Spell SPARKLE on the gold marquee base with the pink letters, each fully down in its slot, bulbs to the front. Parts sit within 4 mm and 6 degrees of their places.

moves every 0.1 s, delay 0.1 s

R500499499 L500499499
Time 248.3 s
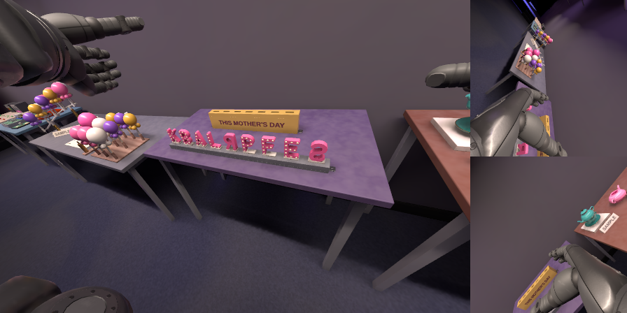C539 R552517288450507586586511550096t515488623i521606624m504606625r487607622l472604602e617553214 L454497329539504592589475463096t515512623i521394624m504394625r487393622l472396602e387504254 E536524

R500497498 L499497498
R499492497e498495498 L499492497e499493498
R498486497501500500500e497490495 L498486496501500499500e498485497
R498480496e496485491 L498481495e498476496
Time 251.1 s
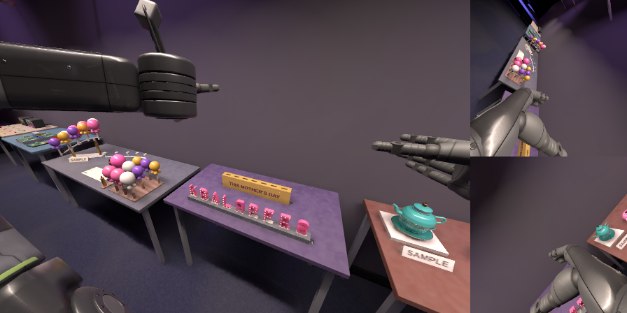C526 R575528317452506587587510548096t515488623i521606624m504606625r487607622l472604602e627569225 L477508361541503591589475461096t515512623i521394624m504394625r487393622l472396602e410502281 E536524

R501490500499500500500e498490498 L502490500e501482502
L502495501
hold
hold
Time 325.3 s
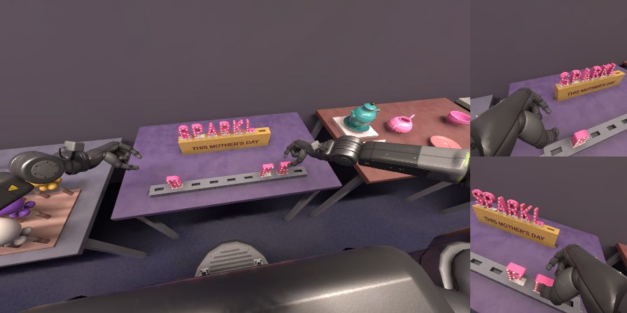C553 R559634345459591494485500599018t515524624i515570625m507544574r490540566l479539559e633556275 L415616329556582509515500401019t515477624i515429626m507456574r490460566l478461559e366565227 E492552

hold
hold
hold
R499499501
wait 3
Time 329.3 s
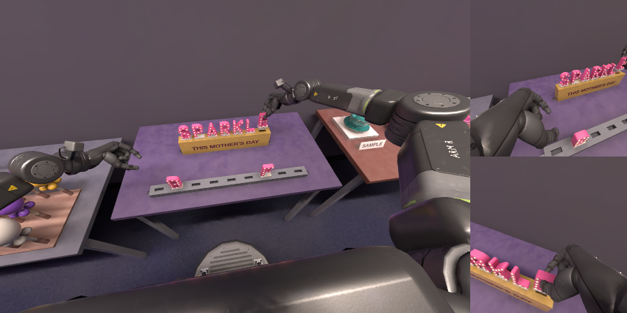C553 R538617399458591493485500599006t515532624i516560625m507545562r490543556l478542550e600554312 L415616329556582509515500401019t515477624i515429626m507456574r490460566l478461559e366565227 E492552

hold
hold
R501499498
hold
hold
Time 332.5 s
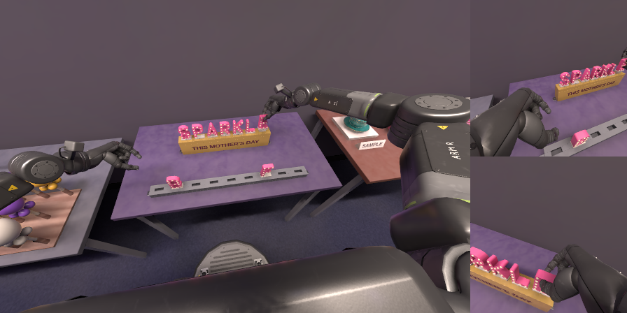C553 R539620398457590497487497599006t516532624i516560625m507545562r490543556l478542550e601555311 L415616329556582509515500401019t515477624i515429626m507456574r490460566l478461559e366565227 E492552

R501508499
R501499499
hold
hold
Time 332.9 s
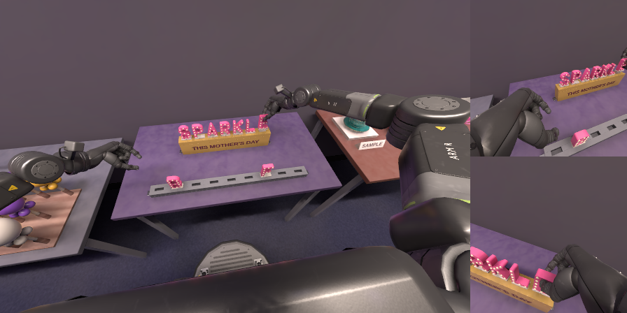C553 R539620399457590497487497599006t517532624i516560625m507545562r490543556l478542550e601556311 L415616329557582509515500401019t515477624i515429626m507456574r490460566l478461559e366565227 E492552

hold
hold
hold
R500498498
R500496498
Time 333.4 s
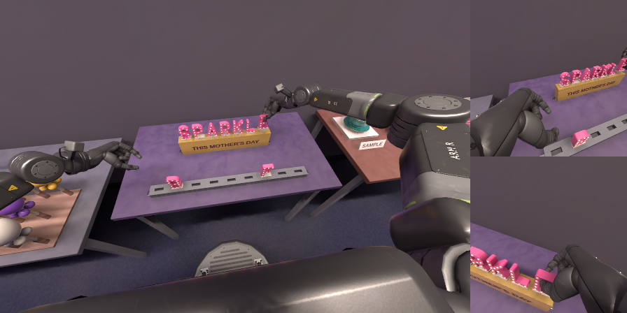C553 R539620398458590496487498599006t517532624i516560625m507545562r490543556l478542550e601555311 L415616329557582509515500401019t515477624i515429626m507456574r490460566l478461559e366565227 E492552

R501496499501500500500
R501497499503500501500
R501499498504500501500
R501502498
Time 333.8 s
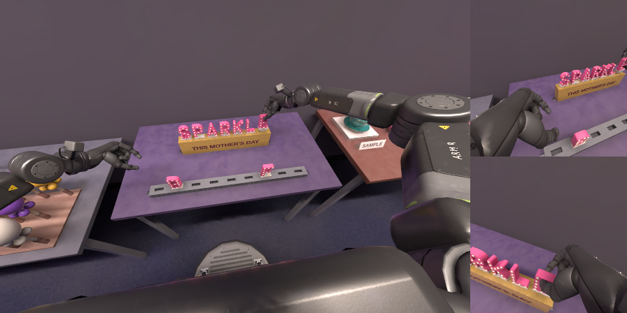C554 R539619398457590498486496599006t517532624i516560625m507545562r490543556l478542550e602555311 L415616329557582509515500401019t515477624i515429626m507456574r490460566l478461559e366565227 E492552

R501503499
R501505499
R500504499
R500504499
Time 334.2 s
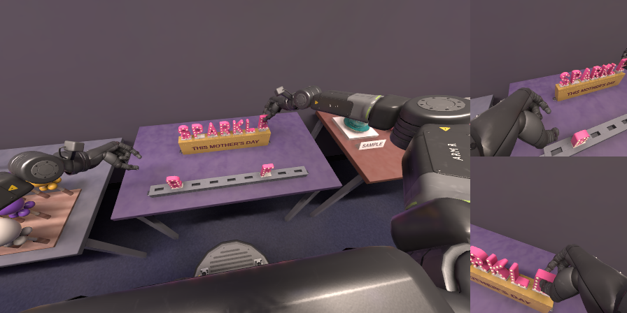C553 R539621398457590500486494599006t517532624i516560625m507545562r490543556l478542550e603556310 L415616329556582509515500401019t515477624i515429626m507456574r490460566l478461559e366565227 E492552

R500504499
R501505499
R501505499
R501504499
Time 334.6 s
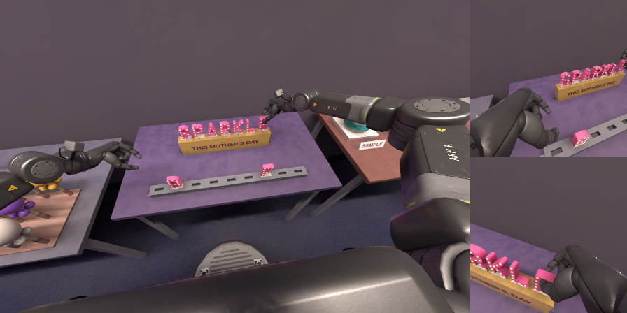C553 R539623398457590500486494599006t517532624i516560625m507545562r490543556l478542550e602557311 L415616329556582509515500401019t515477624i515429626m507456574r490460566l478461559e366565227 E492552

R500502499
hold
R501500499
Rt499509498i501488496
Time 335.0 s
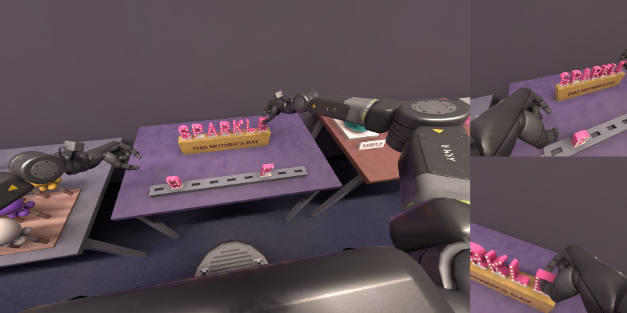C553 R539624398457590500486494599006t517532624i516560625m507545562r490543556l478542550e602558311 L415616329556582509515500401019t515477624i515429626m507456574r490460566l478461559e366565227 E492552

hold
Rt500507498i501491497
Rt500503499i501497499
R501499499t501500500i501501500
Rt500499500i500502500
R501497499t501500500i500501500
R501492499t500499500
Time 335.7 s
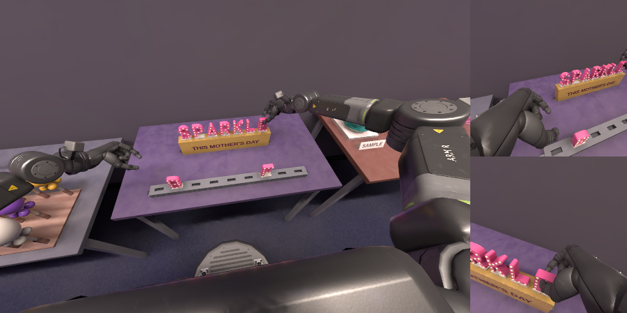C553 R539624398457590500486494599008t516530624i516561626m507545562r490543556l478542550e602558311 L415616329557582509515500401019t515477624i515429626m507456574r490460566l478461559e366565227 E492552

R502485498t500496500i500503500
R509476493t499489500i499512500m500500502r500499502l500499501
R518470486t499484500i499517500m500499507r500498506l501498505
R529470478t499485500i499516500m500498508r500498504l500498504
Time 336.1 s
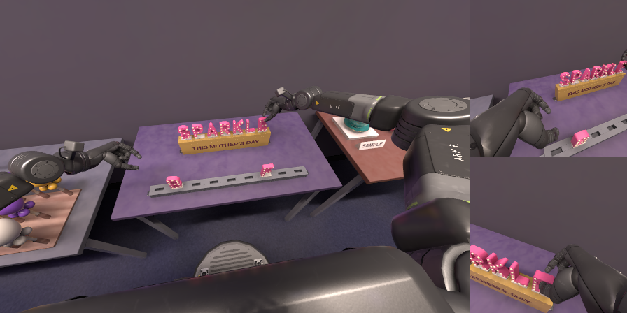C554 R540619397457590500486494599014t516526624i516565626m507545563r490543556l478542551e604555309 L415616329557582509515500401019t515477624i515429626m507456574r490460566l478461559e366565227 E492552

R537476473i500510500m499498508r500498507l501499506
R542482470t500496500m499500506
R542486469t500499500r500499505l501500504
R539488470r500500502
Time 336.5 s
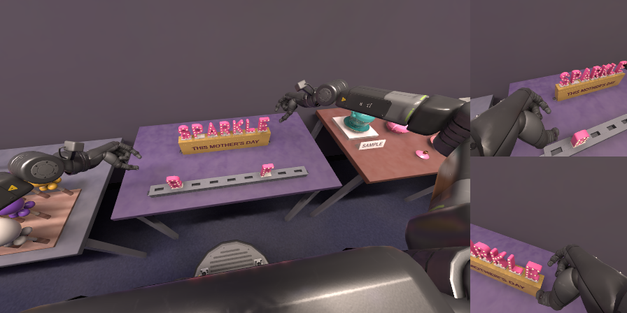C553 R554610387457590500487493599035t515512624i515581626m506543572r490540564l479540557e618551298 L415616329557582509515500401019t515477624i515429626m507456574r490460566l478461559e366565227 E492552

R535489473
R527492479
R518494486
R508497493
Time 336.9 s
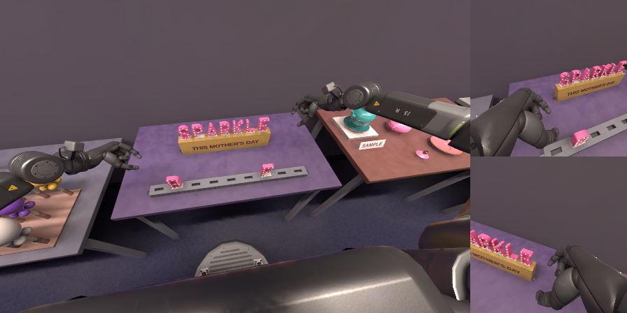C553 R568605377457590500487493599036t515512624i515582626m506544574r490540566l479540559e628551284 L415616329556582509515500401019t515477624i515429626m507456574r490460566l478461559e366565227 E492552

hold
hold
hold
hold
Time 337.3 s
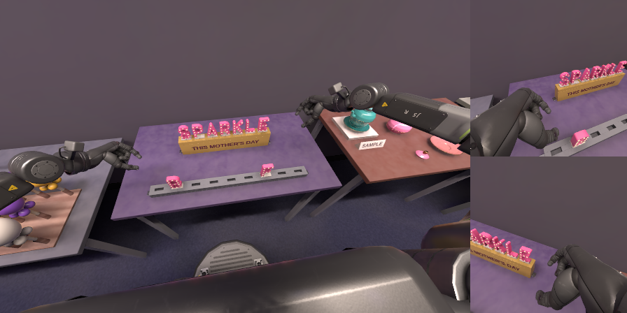C553 R570605375457590500486494599036t515512624i515582626m506544574r490540566l479540559e629551282 L415616329556582509515500401019t515477624i515429626m507456574r490460566l478461559e366565227 E492552

hold
R500499500
hold
hold
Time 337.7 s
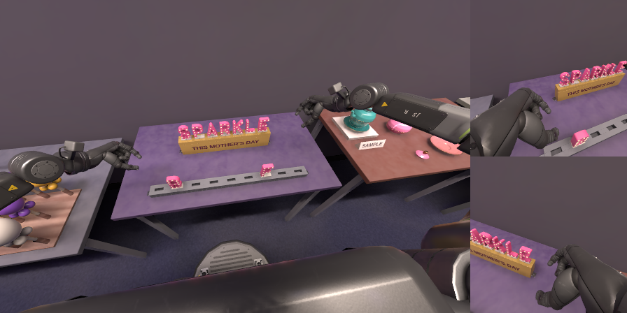C553 R570605375457590500486494599036t515512624i515582626m506544574r490540566l479540559e629551282 L415616329556582509515500401019t515477624i515429626m507456574r490460566l478461559e366565227 E492552

hold
hold
hold
hold
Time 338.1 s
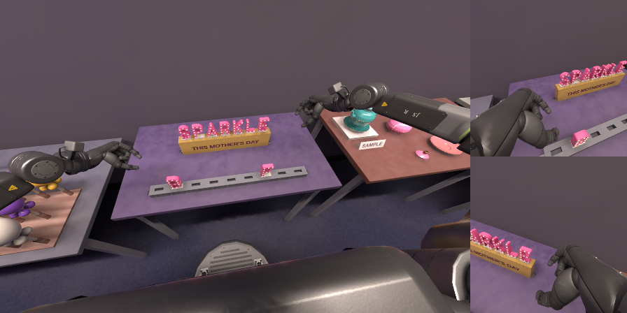C553 R570605375457590500486494599036t515512624i515582626m506544574r490540566l479540559e629551282 L415616329556582509515500401019t515477624i515429626m507456574r490460566l478461559e366565227 E492552

done
